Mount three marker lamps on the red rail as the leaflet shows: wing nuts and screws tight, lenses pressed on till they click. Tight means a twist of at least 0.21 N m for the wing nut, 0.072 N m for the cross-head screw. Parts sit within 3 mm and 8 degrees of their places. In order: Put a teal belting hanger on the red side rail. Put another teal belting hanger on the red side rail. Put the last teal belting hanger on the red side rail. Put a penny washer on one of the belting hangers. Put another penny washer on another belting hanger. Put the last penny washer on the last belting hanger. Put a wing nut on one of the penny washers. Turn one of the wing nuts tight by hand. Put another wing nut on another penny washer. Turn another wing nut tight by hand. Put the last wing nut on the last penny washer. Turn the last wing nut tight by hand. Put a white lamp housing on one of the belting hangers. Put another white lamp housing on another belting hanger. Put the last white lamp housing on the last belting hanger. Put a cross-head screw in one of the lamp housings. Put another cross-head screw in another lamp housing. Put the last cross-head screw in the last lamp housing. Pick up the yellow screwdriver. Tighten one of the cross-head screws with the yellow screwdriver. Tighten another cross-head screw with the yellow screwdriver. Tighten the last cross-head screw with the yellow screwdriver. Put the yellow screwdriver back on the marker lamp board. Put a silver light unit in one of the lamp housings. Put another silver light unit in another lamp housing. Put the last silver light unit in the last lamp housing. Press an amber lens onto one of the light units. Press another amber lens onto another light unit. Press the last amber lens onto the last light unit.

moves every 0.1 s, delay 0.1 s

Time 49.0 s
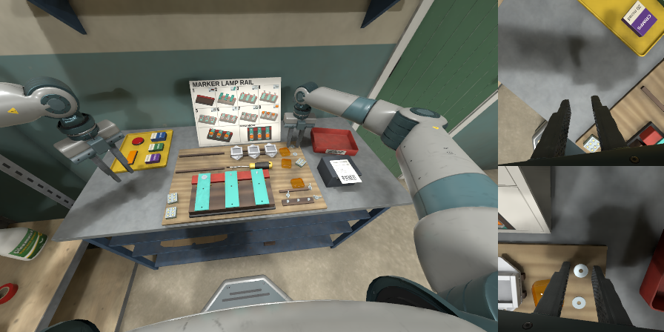C548 R554641407500600500600500498034e604566338 L395610337500600500553500585033e342530271

hold
R501501499500500500484
hold
hold
hold
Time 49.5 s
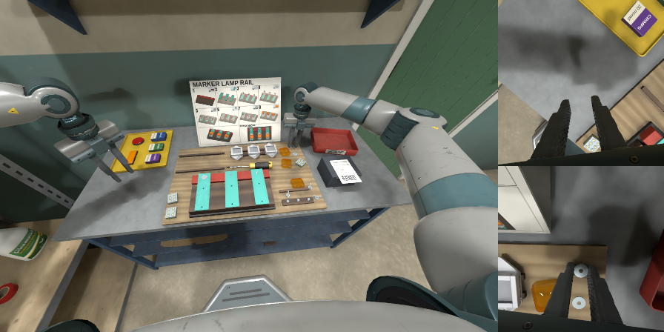C548 R554641407500600500600500498021e604566339 L395610337500600500553500585033e343530271

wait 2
R500484499
R499467498
R494450493
R488448484
R476461471
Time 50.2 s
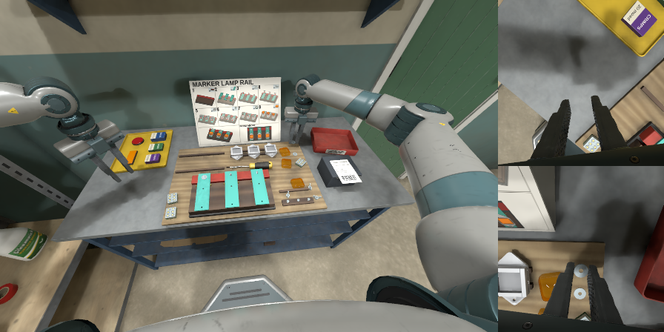C548 R553632406500600500600500498021e605561338 L395610337500600500553500585033e342530271

R465479460e501491500
R458493453
R456498451
R456500450
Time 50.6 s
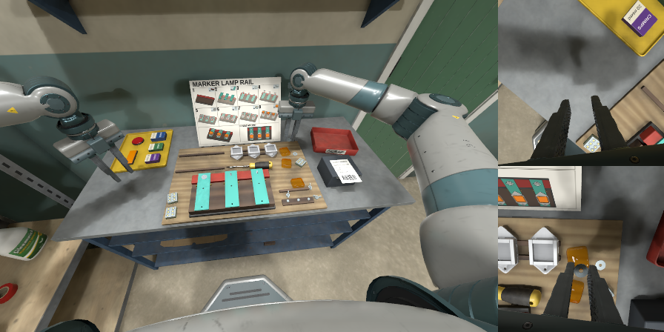C548 R542621394500600501600500498021e607557338 L395610337500600500553500585033e342530271

R456500449
R456500449
R456500449e479502509
R456500450
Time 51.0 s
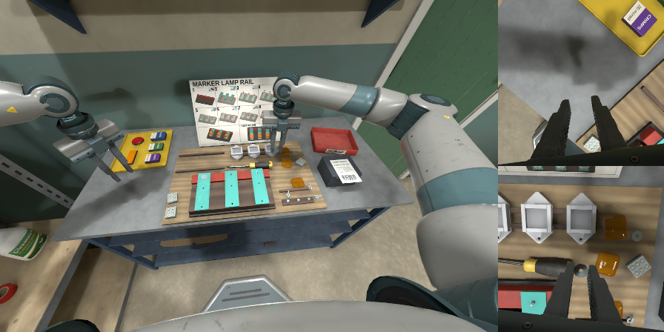C548 R526621376501600501600499498021e603558340 L395610337500600500553500585033e343530271

R458501452
R467509462
R478516474
R489514487
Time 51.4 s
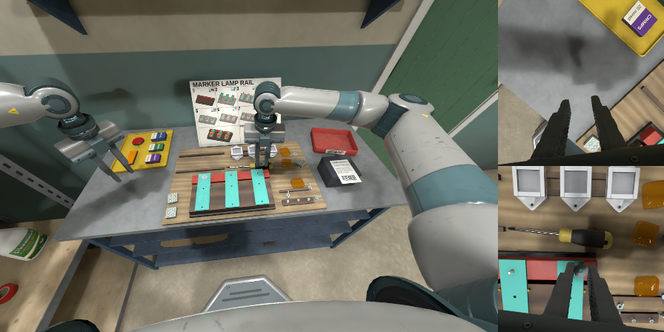C548 R511623359501600501600499498021e594560344 L395610337500600500553500585033e343530272

hold
R500500498
hold
hold
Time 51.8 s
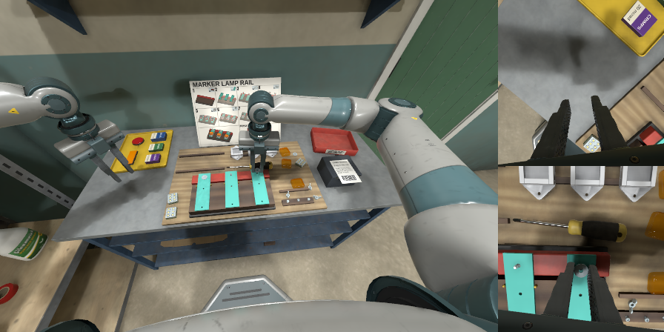C548 R507627356500600500600500498021e592562344 L395610337500600500553500585033e343530271

R501500499
hold
R501501499
R501502499
R501504499
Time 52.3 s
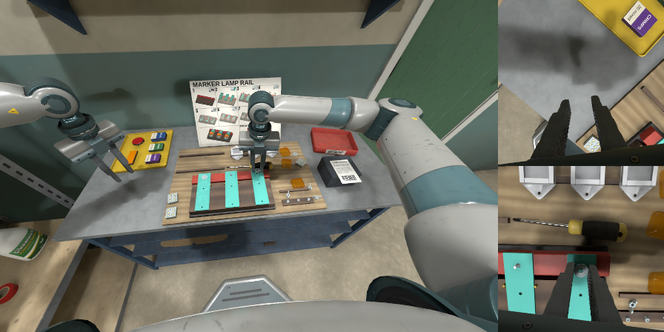C548 R508627356500600500600500498021e592563344 L395610337500600500553500585033e343530271

R501504499
R501505499
R501504499
R501505499
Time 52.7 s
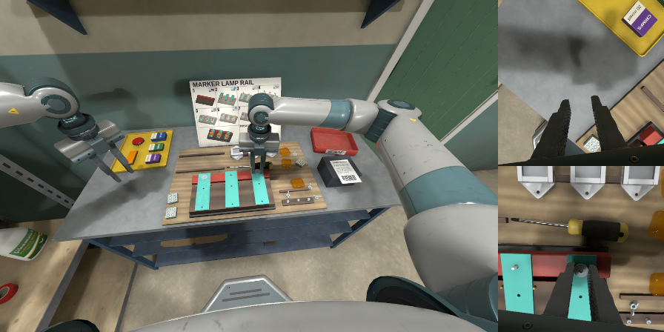C548 R508629356500600500600500498021e592564344 L395610337500600500553500585033e343530271

R501504499
R501504500
hold
R501501499
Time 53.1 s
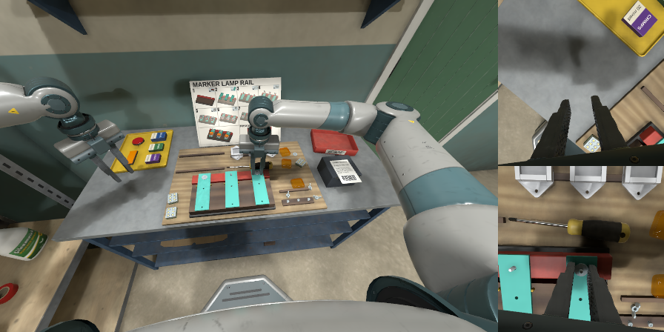C548 R508631356500600500600500498020e592565344 L395610337500600500553500585033e343530271

hold
hold
hold
R501500499500500500513
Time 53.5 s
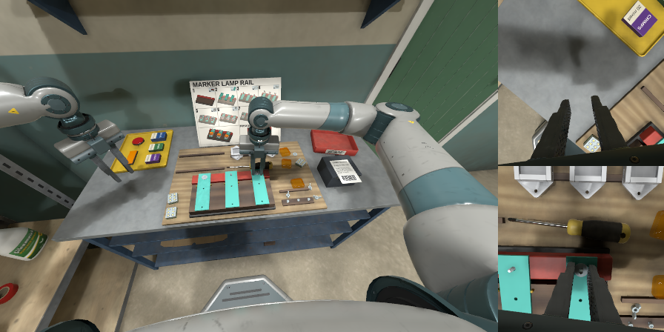C548 R508631356500600500600500498020e592565344 L395610337500600500553500585033e343530271

hold
hold
hold
R501497499
R501485499500497500500
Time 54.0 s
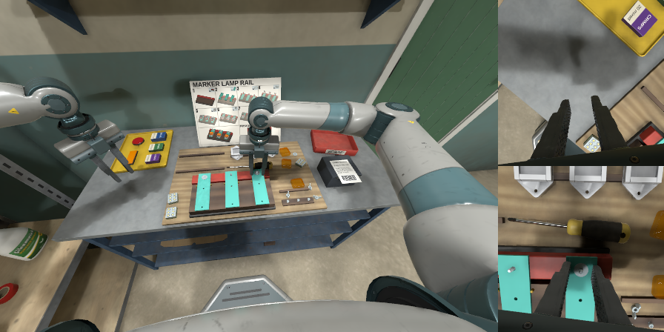C548 R508631356500600500600500498033e592565344 L395610337500600500553500585033e343530271

R504472502500493500500
R523473517500481500500
R544483533500469500500e533486489
R556494543500462500500e540489485
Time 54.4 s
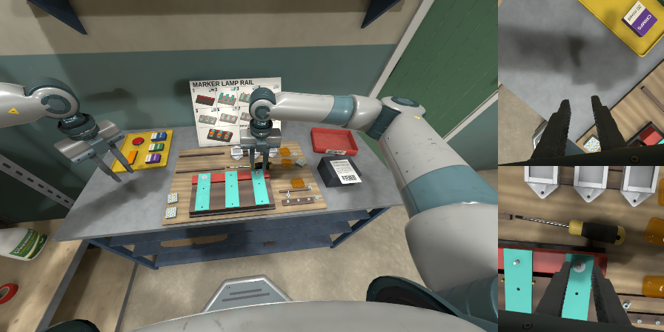C548 R512623360501600500599500514033e598559343 L395610337500600500553500585033e343530272

R557498543500460500503
R554499540500460500500
R552498540501460500500
R551498540501460500500 L500499499
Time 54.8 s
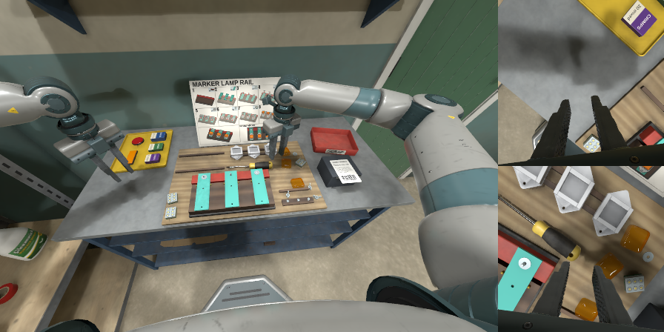C548 R532622375500600499580501560036e609557337 L395610337500600500553500585033e342530271

R551500539501460500500
R546506535501463499500
R539514529501468499500
R526523519501479499500
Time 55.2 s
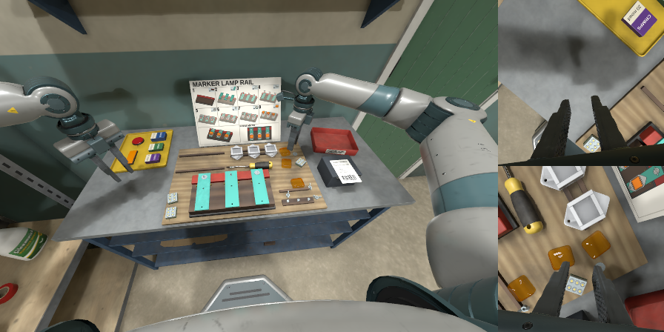C548 R548623388499600499548501588036e614557334 L395610337500600500553500585033e342530271

R514530510e501511498
R505533503501497500500
R502531501
R501521499
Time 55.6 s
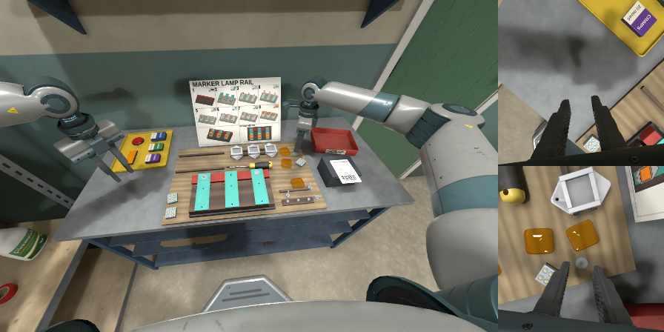C548 R555633393500600499530501595036e615561333 L395610337500600500553500585033e342530271

hold
hold
R500499499
hold
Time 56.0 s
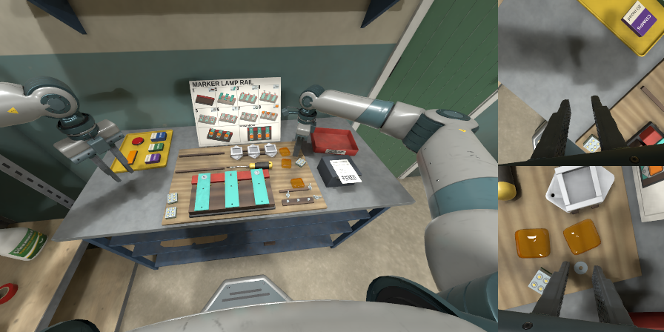C548 R555638393500600500530500595036e615564333 L395610337500600500553500585033e342530271

R500500499
R500503499500501500500
R500506499
R500508499500501500500
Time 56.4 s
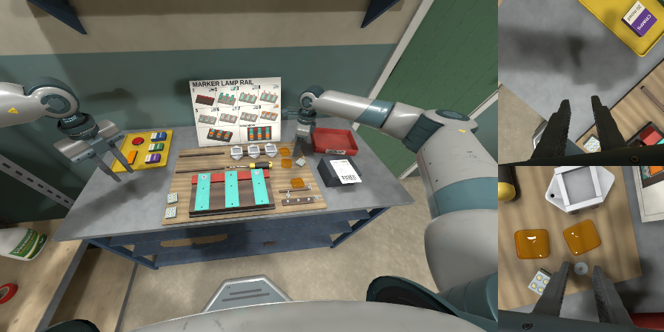C548 R555640393500600500531500595036e615564333 L395610337500600500553500585033e342530271

R500507499
hold
hold
hold
R500501499500500500482
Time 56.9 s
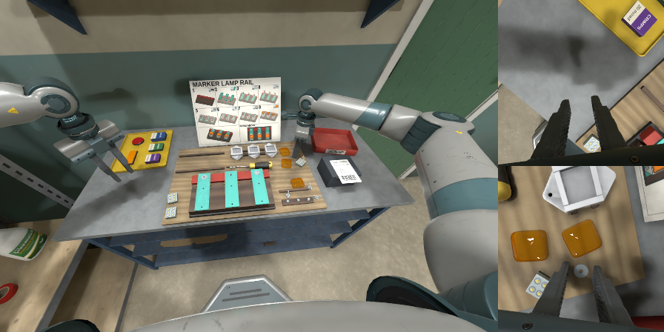C548 R555641393500600500531500595036e615565333 L395610337500600500553500585033e342530271

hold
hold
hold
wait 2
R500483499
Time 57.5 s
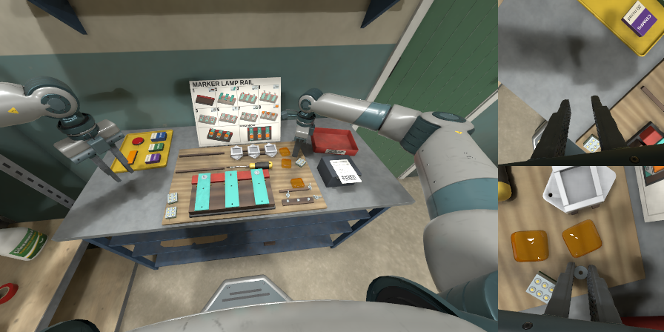C548 R555641393500600500531500595020e614565333 L395610337500600500553500585033e343530272

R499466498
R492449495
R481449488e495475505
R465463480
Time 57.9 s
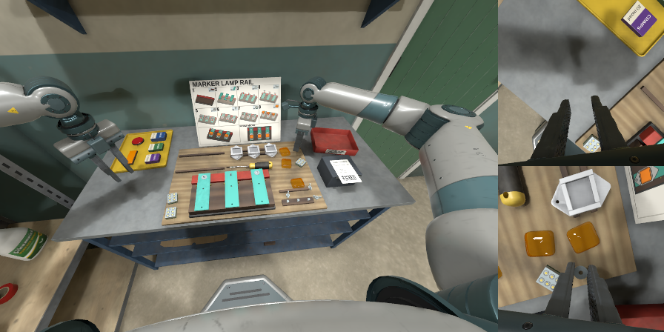C548 R552627392500600500531500595020e615559334 L395610337500600500553500585033e342530271

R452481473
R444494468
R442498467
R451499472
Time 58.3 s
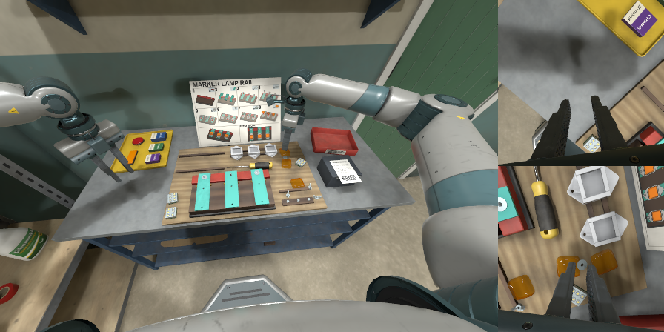C548 R535622383500600500531500595018e609557337 L395610337500600500553500585033e343530271

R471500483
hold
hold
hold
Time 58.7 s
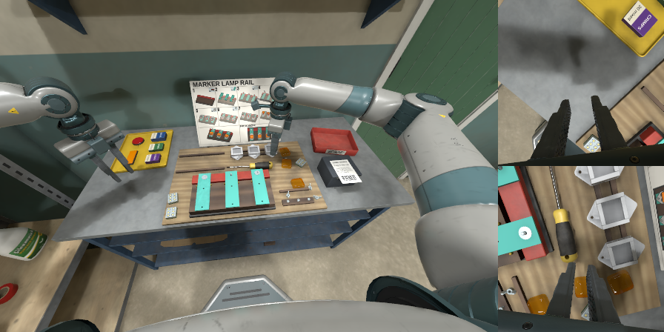C548 R525622377501600500532500595018e602558341 L395610337500600500553500585033e343530271

R501499499500500500522
hold
hold
hold
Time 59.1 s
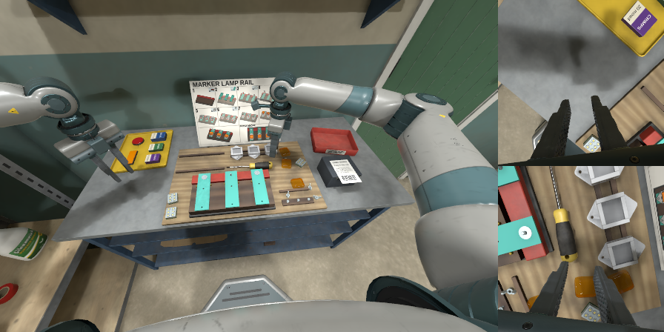C548 R525622377501600500532500595040e602558341 L395610337500600500553500585033e343530271

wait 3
R507499499500514500503
R513499499500529500505
R520498499500543500500
R523498499500552501500
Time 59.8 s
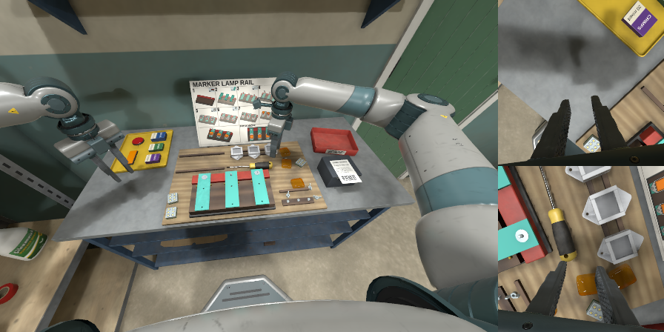C548 R528622377501600500552500585045e605558339 L395610337500600500553500585033e343530271

R524499498500556501500e518500491
R524500498500557500505
R521502499500556500500
R518505499500553500500
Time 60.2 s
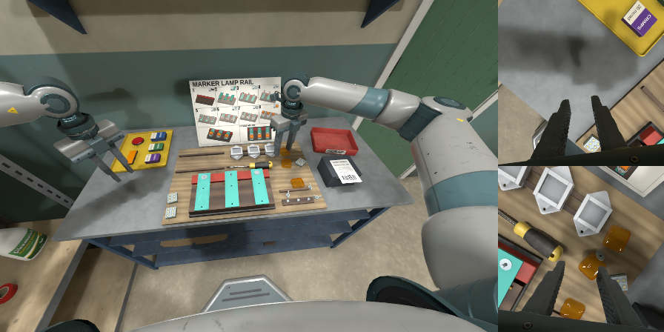C548 R535622377500600500592500540050e610558336 L395610337500600500553500585033e342530271

R515514499500538500500
R513521499500521500500
R509527499500508500500
R505527499
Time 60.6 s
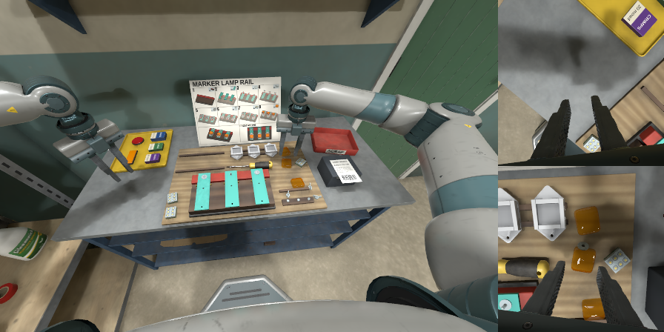C548 R542627377500600500599500488050e615562333 L395610337500600500553500585033e342530271

R502519499
R501509499
hold
hold
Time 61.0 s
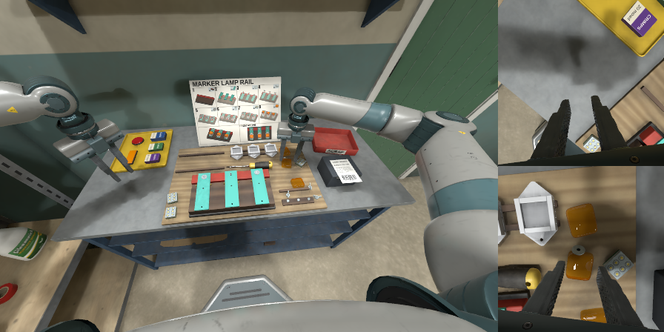C548 R542634377500600500599500487050e615565333 L395610337500600500553500585033e343530271

hold
R500503499500499500503
R499508499
R499514499500499500500
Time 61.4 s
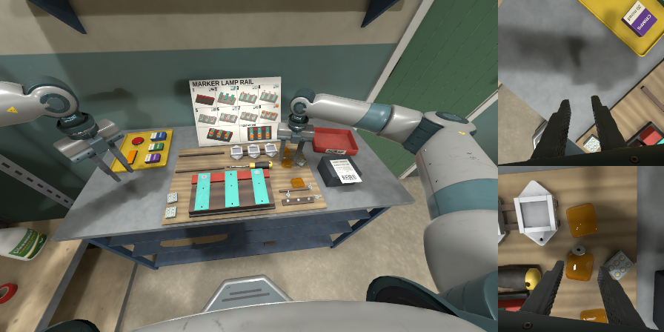C548 R542635377500600500599500488053e615565333 L395610337500600500553500585033e343530271

R500516500
R501512499
hold
R500500499
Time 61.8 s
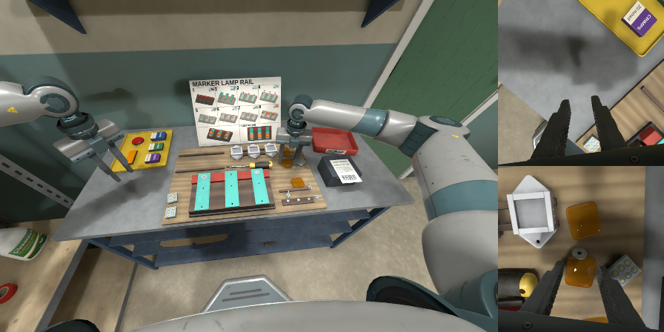C548 R542640377500600500599500489053e614568333 L395610337500600500553500585033e343530271

hold
R500499499500500500460
R500499500500500500460
R501499499500500500460
R501499499501500500490
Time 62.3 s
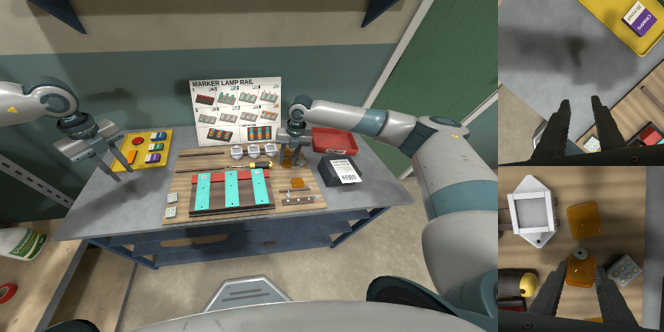C548 R542640377500600500599500489042e614568333 L395610337500600500553500585033e343530271

R501499499501500500490
R500499499500500500490
Re497497502
hold
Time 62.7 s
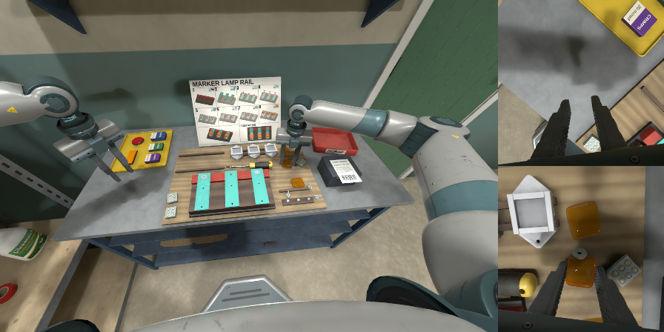C548 R542640377500600500599500489042e615568333 L395610337500600500553500585033e343530271

hold
hold
hold
hold
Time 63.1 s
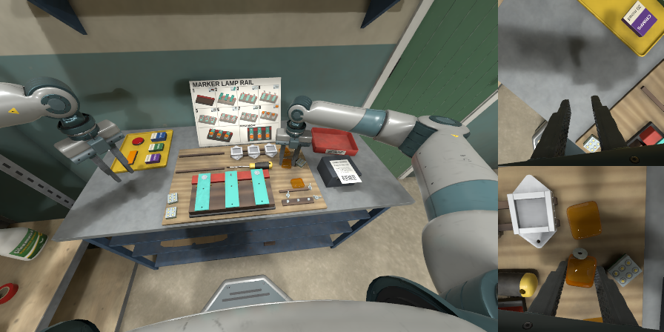C548 R542640377500600500599500489042e614568333 L395610337500600500553500585033e343530271

R501499496
R500499493
R500499490
R499499489
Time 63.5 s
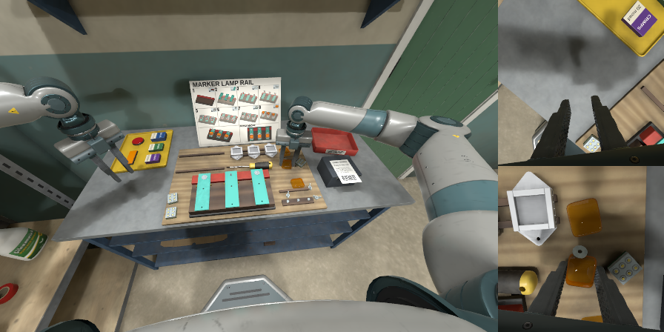C548 R542640375500600500599500489042e615568332 L395610337500600500553500585033e343530271

R500499488
R499499488
R499499489
R499500490
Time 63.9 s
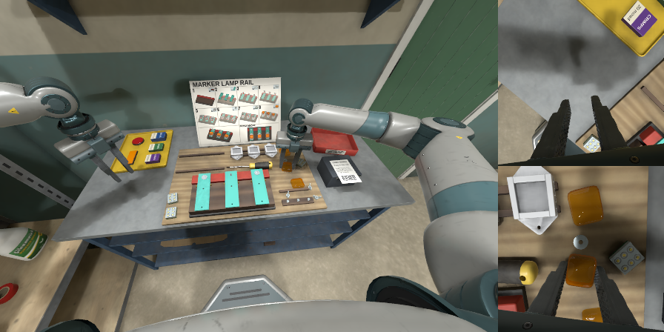C548 R541640371500600500599500489042e616568331 L395610337500600500553500585033e342530271

R500500493
hold
hold
hold
R500499499500500501510
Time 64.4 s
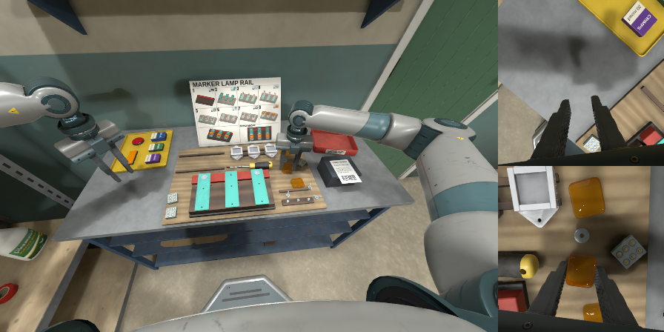C548 R541640370500600500599500489042e617568331 L395610337500600500553500585033e343530271

R500499499500500501509
hold
hold
R501497499
R501486499
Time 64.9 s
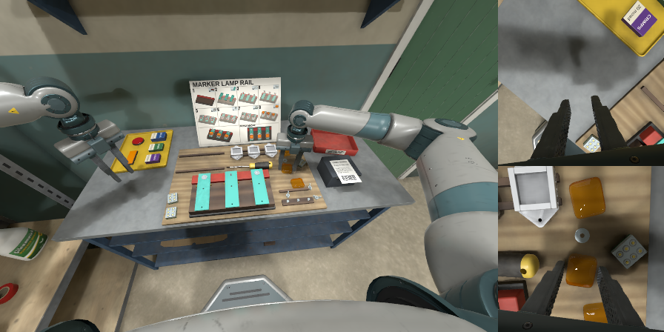C548 R541640370499600500599501489051e617568331 L395610337500600500553500585033e342530271

R501474502
R500470515
R501475529500501499484
R500492534
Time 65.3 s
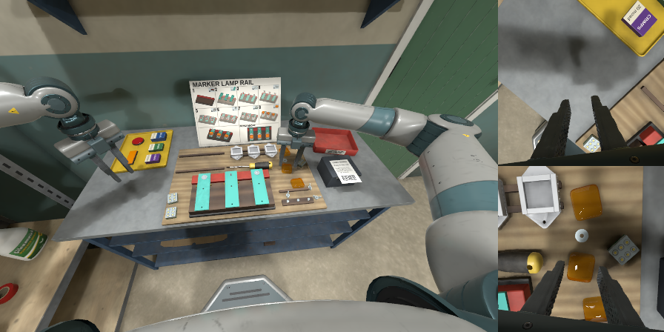C548 R541632373499600500599501489051e615564333 L395610337500600500553500585033e342530272

R500508530
R501520518501501500500e490507505
R501523508
R501516502
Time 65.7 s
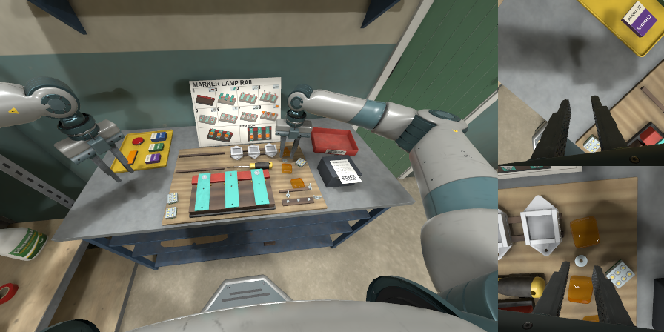C548 R541635382500600499599500487035e612566335 L395610337500600500553500585033e343530271

hold
hold
hold
R500503500
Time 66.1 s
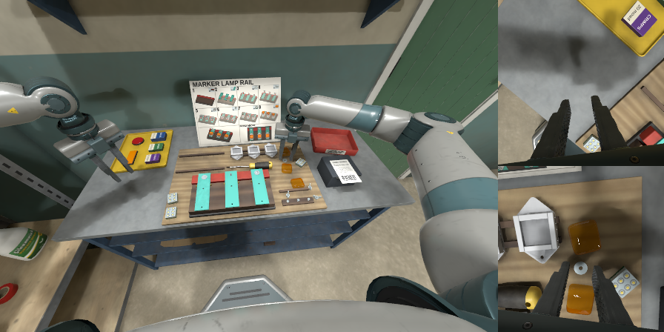C548 R541638383500600500599500487035e611567335 L395610337500600500553500585033e343530271

R500507500
R500509499
R501507499
R501504499
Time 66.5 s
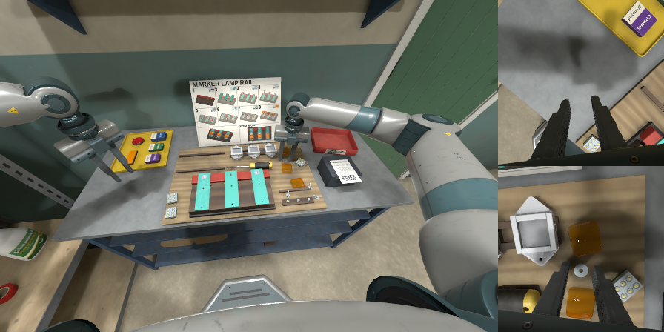C548 R541641383500600500599500487035e611568335 L395610337500600500553500585033e343530271

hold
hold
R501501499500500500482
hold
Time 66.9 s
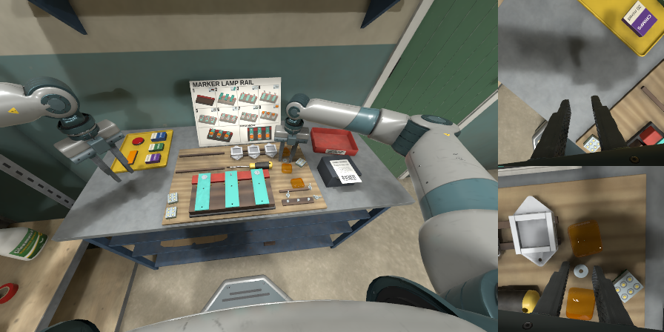C548 R541641383500600500599500487035e611568335 L395610337500600500553500585033e343530272

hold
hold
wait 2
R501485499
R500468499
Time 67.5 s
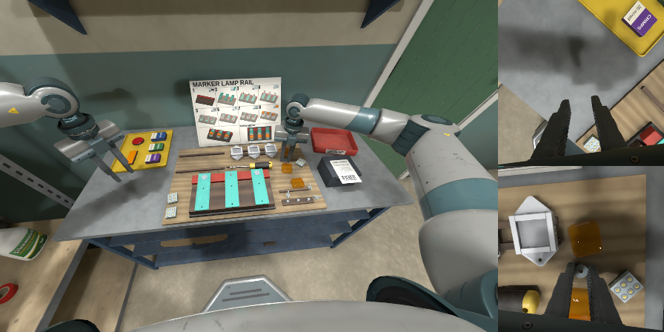C548 R541641383500600500599500487020e611568335 L395610337500600500553500585033e343530271

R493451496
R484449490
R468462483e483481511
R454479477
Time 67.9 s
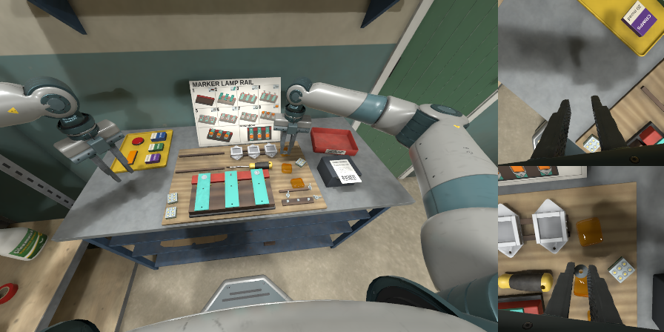C548 R537625381500600501599500487020e611562336 L395610337500600500553500585033e342530271

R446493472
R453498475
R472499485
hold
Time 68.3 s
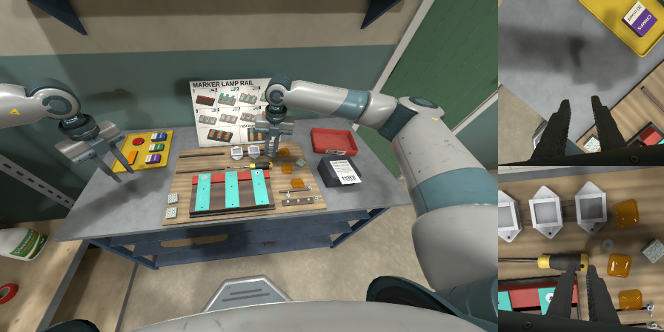C548 R519623372501600500599499487017e599560342 L395611337500600500553500585033e343530271

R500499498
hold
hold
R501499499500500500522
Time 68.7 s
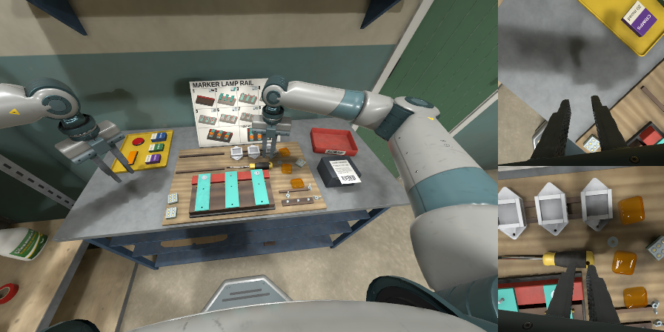C548 R518623372500600500599500487017e598560342 L395611337500600500553500585033e342530271

hold
R501499499
hold
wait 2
R512499505500495500500
